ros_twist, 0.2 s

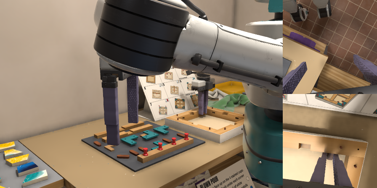R 279 -704 34, 0 0 -100, -57 -82 0, 17. L 405 151 241, 0 0 -100, 0 100 0, 128. Base. Camera 206 727 458, 26 -94 -23, -97 -26 -2

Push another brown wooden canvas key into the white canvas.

right_twist: {linear: {x: 0.000, y: 0.000, z: 0.000}, angular: {x: 0.00, y: 0.00, z: 0.00}}
right_gripper: {position: 0.030}
left_twist: {linear: {x: 0.000, y: 0.000, z: 0.000}, angular: {x: 0.00, y: 0.00, z: 0.00}}
left_gripper: {position: 0.128}
cmd_vel: {linear: {x: 0.000, y: 0.000}, angular: {z: 0.00}}
